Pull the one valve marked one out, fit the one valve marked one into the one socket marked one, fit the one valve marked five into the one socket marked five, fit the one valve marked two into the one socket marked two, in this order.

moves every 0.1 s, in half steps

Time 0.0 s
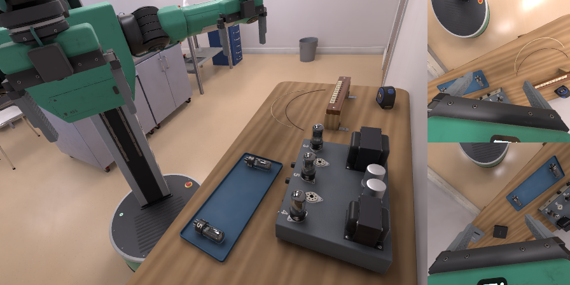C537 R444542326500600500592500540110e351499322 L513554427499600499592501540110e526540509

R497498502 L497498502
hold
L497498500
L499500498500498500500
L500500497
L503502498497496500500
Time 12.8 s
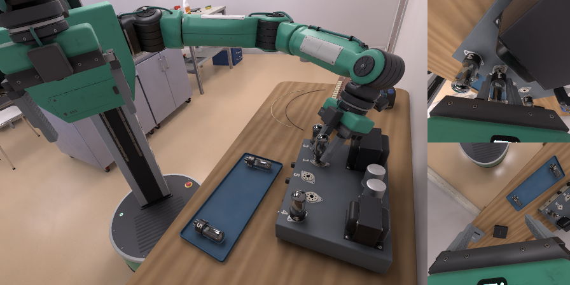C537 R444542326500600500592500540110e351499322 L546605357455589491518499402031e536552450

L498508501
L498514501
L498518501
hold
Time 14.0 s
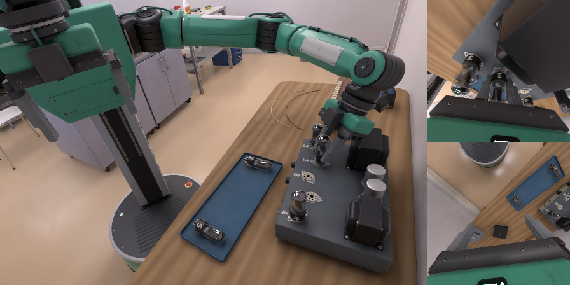C537 R444542326500600500592500540110e351499322 L546606357455589492518500402031e536553450

L498502501
L496506501
L496510501
hold
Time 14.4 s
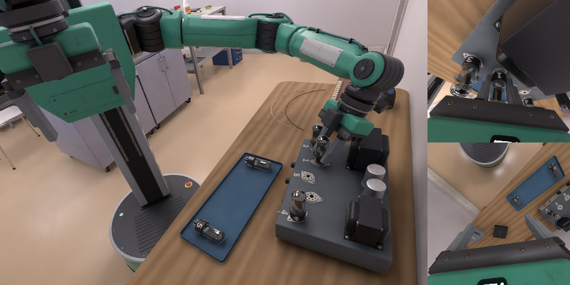C537 R444542327500600500592500540110e351499322 L546607357455589491518499402031e536553450

hold
hold
L494514499
L494522499
L493526500
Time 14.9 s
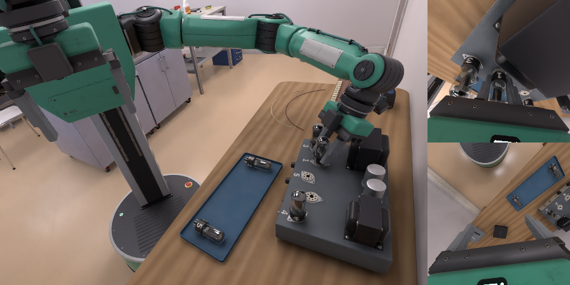C537 R444542327500600500592500540110e351499322 L546607357455589491518499402031e536553449

L493532500
L493534500
L492534499502500499500
L493532500
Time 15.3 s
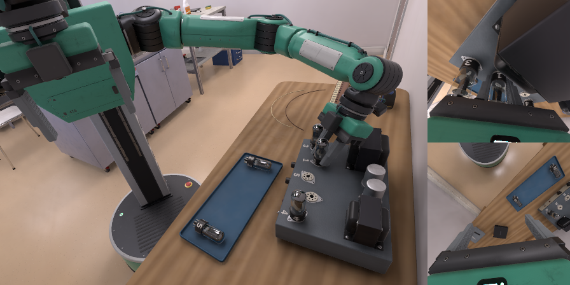C537 R443542327500600500592500540110e352499322 L546609357455589491518499402031e536554449

L493530500
L494520499
L496508501
L497500500
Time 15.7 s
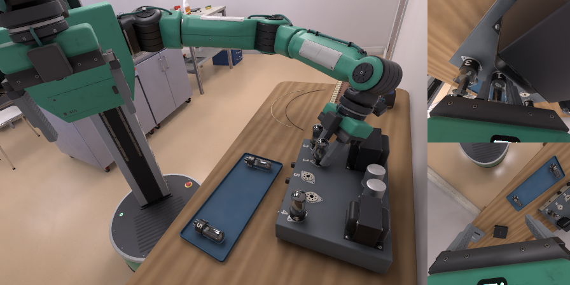C537 R444542326500600500592500540110e352499322 L546609357455589491518499402031e536554449

L498492501
hold
hold
hold
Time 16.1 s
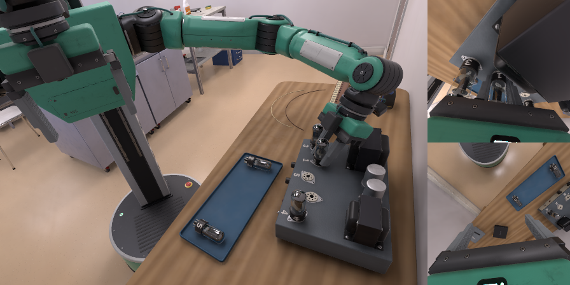C537 R444542326500600500592500540110e351499322 L546608357455589491518500402031e536554450

L497494500
L497496500500500500511
L498498501
L498498501
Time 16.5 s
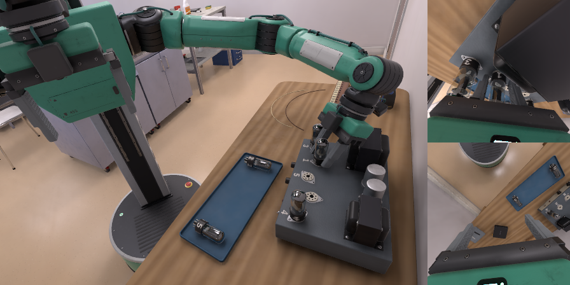C537 R444542326500600500592500540110e351499322 L546608357455589491518500402042e536554449

hold
hold
hold
L504476502e501488494
L511450505e504476492
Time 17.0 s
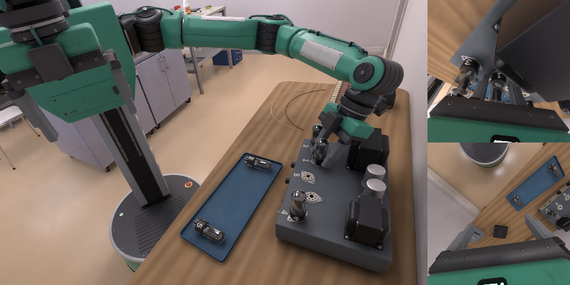C537 R444542326500600500592500540110e351499322 L547607357455589492518500402042e536553449

L521422505
L521410505502496499500
L502426496510472493500
L475456486521446488500
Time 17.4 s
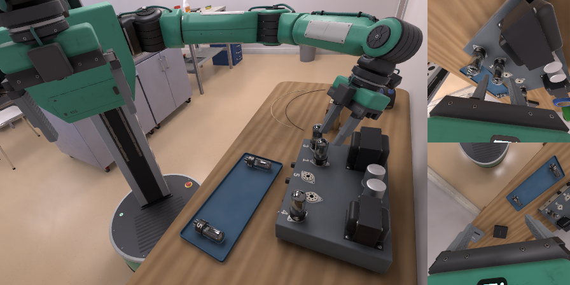C537 R444542326500600500592500540110e351499322 L550591358457590490525502403042e537547450

L444488474527430486500
L421508463525424484500
L404524456523420484500e498502487
L397530454519418486500e496506474
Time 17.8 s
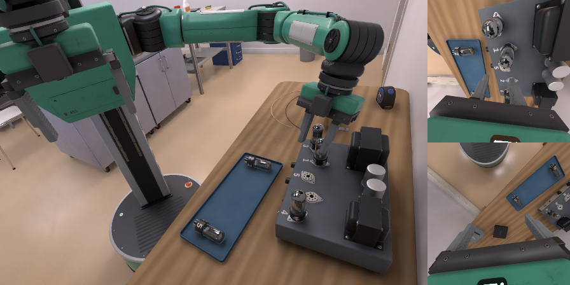C537 R444542326500600500592500540110e351499322 L536592350474596489571512431042e537546450

L394534453515418487500e493508460
L393538454511420487500
L393540454508420487500
L393540454503420488500
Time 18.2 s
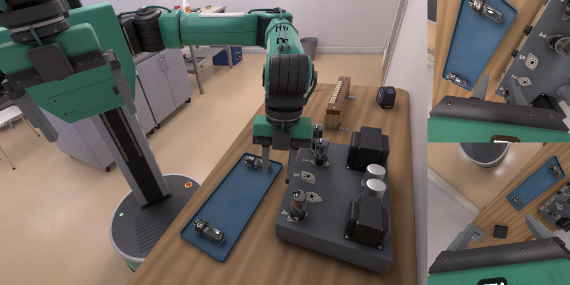C537 R444542326500600500592500540110e351499322 L514600341490599487598507483042e535549440

L393540454501418487500
L395540455497418490500
L397540456495418489500e461528409
L402538457492418489500e455532411
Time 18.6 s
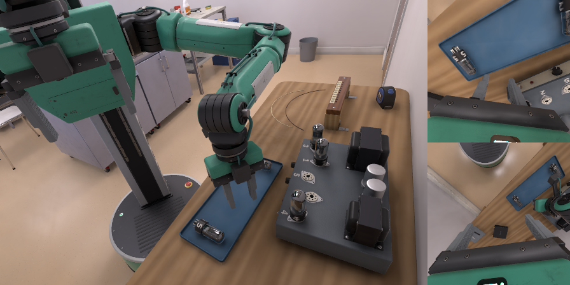C537 R444542326500600500592500540110e351499322 L493609331507599485592499540042e529555424

L417530464487424489500e454530420
L437524474486434491500
L462514485490450493500
L480506492492466496500
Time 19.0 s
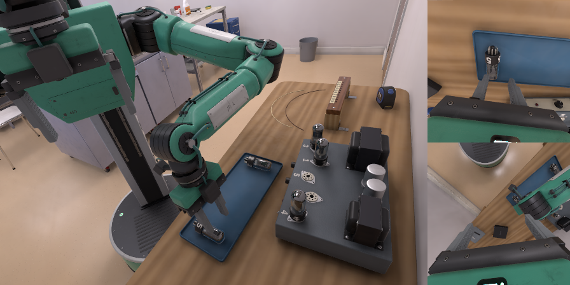C537 R444542326500600500592500540110e351499322 L479615325521596484563499577042e521560411

L492500496495482496500
hold
L498498501500500500500
hold
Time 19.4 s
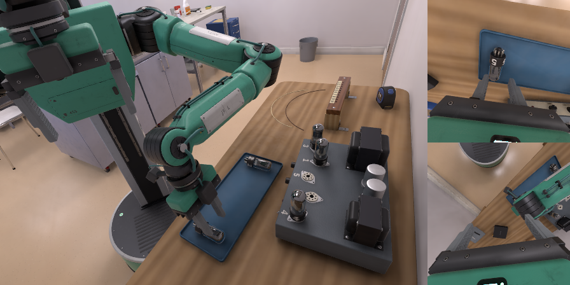C537 R444542326500600500592500540110e351499322 L479615324524596484557500582042e520561409

L498498501501500502503
L497498502506500508500
L492500503510500517500
L492502503517500527500
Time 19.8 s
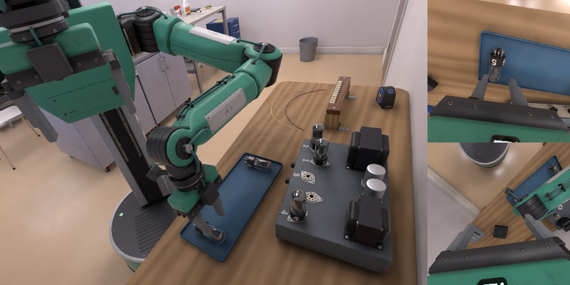C537 R444542326500600500592500540110e351499322 L478615324518598488557500582045e520561409

L492504503525500534500
L490504503529500540500
L488502501530500545500
L488500501531500546500
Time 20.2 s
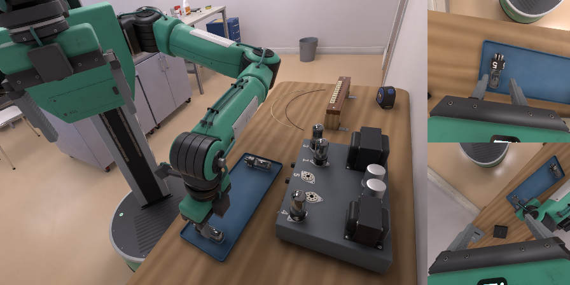C537 R444542326500600500592500540110e351499322 L477617325490599507557500582045e518564408

L488500501533500545500
L490500503533500545500
L491496501530500545500e465514461
L490494500530500545500e459512458
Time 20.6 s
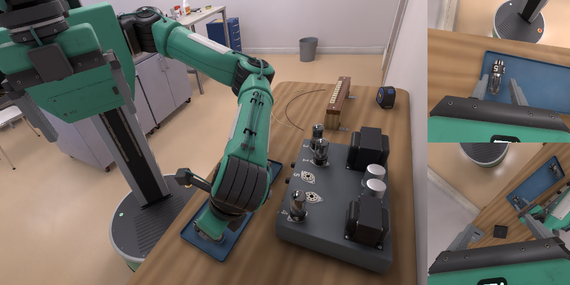C537 R444542326500600500592500540110e351499322 L475617325458586529557500582045e512568402

L490494500532500544500
L491496501529500540500
L494494502525500534500e454498454
L494494502519500526500
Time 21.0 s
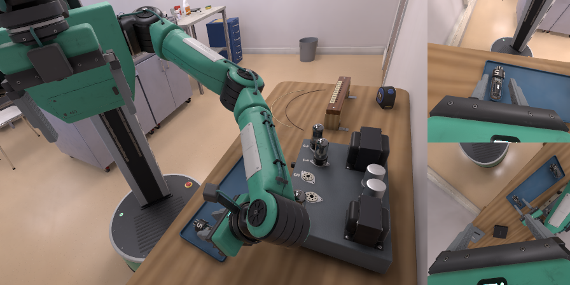C537 R444542326500600500592500540110e351499322 L474616325436562545557500582045e503570393

L497492502513500518500e473482466
L495496504507500510500e484484477
hold
hold
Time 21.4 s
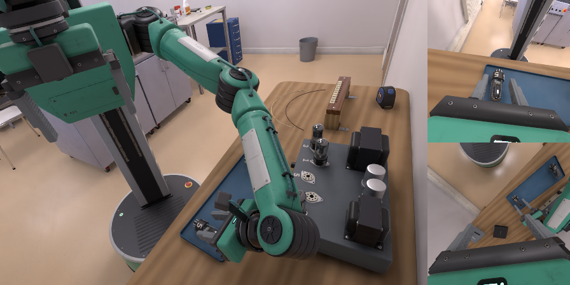C537 R444542326500600500592500540110e351499322 L473615325431553549557500582045e501567390

hold
L489508508498500497500
L481518514
L479526515498500497500
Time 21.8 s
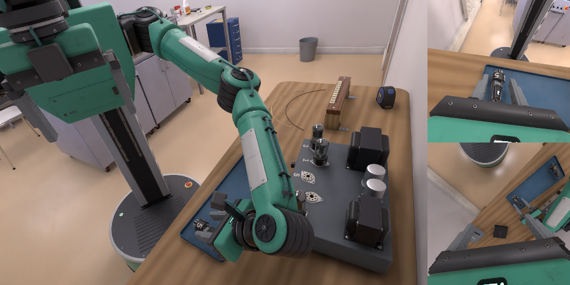C537 R444542326500600500592500540110e351499323 L471617326432555548558500582045e502568391

L482524513
L487518509
L490510507
hold
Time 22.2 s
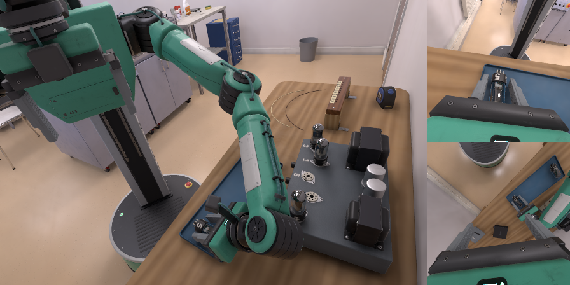C537 R444542326500600500592500540110e351499322 L469622327432556548558500582045e503571393

hold
hold
L497498502500500500460
L497498502500500500460
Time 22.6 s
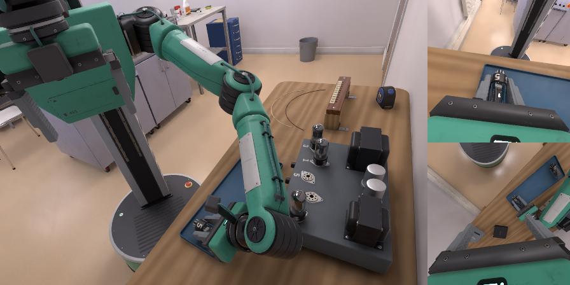C537 R444542326500600500592500540110e351499322 L469622328432555548557500582031e503571393

L497498502500500500466
hold
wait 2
L500476503497502500500
L501452502492506503500
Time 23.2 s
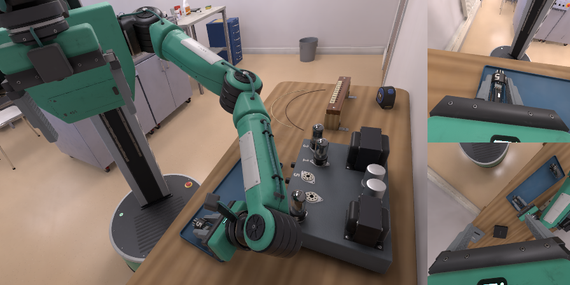C537 R444542326500600501592500540110e351499322 L469619328432556548558501581031e503571394

L511430505477520512500
L521424509461534521500e525460507
L537426513448546528500e531444509
L547436518444552531500e533438511
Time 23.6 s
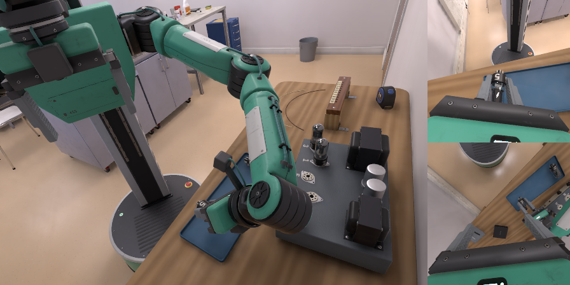C537 R444542326500600500592500540110e351499322 L475605329436560548574533558031e510563396

L556446519444554531500e529442509
L560454518445556530500e523448511
L561460520446556532500e520452510
L564466523446558532500e520452510
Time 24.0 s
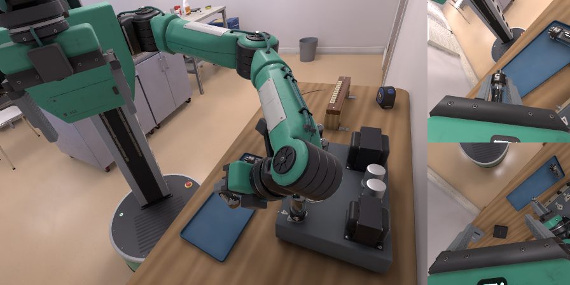C537 R444542326500600500592500540110e351499322 L488596333440565547576564508031e516551400

L565470522448560530500e515454514
L568474522448560530500e513462508
L567478521448562530500e511466512
L568482522451562531500e509472509
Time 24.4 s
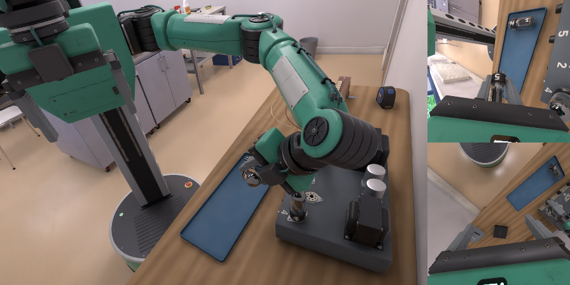C537 R444542326500600500592500540110e351499322 L502591337446570546551571452031e521542404

L567486521452564530500e505476506
L566490523452564530500e506472505
L565494522454566529500e504478505
L565494522455566530500e502482506
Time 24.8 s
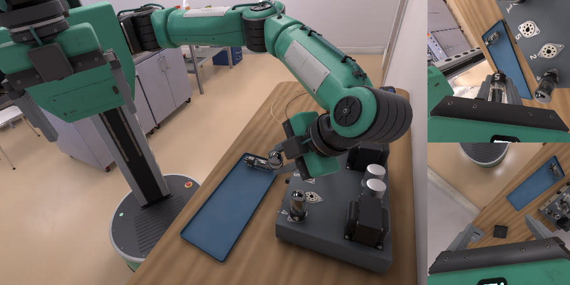C537 R444542326500600500592500540110e351499322 L517590341452575546506555417031e523537407

L562502521457566529500e502492499
L563504519457568529500e500494500
L556512519458570528500
L552518517461568528500
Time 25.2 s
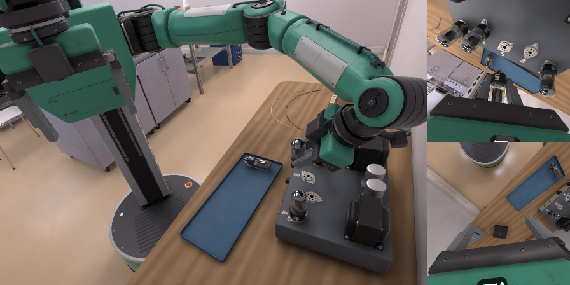C537 R444542326500600500592500540110e351499322 L530592345458579545455524414031e524535409

L542526514464564526500
L530532510471556521500
L516532508479540515500
L504528505487524509500
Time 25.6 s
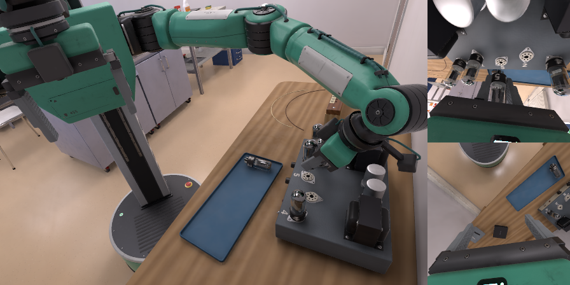C537 R444542326500600500592500540110e351499322 L536599347462581544426501433031e525539410

L500516503
hold
hold
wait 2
L497506502498500501500
